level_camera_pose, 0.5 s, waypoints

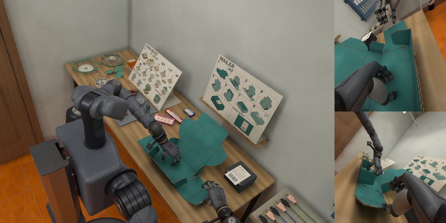R 289 1131 719, -18 76 62, -22 -65 73, 44, tips 17 19 124, 21 77 126, 4 78 125, -12 78 122, -28 80 109. L 122 1195 941, -1 100 1, -91 -1 40, 30, tips 14 -22 124, 20 -67 124, 4 -67 124, -13 -71 122, -28 -73 109. Base. Camera 1211, 6 66 75, 100 -9 0
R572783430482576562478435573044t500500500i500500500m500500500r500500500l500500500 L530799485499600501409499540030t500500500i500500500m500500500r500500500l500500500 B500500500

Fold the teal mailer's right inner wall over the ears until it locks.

R573789434468573560466432565047t498497500l501500500 L530803486498600501409498540015t501488498i500503500
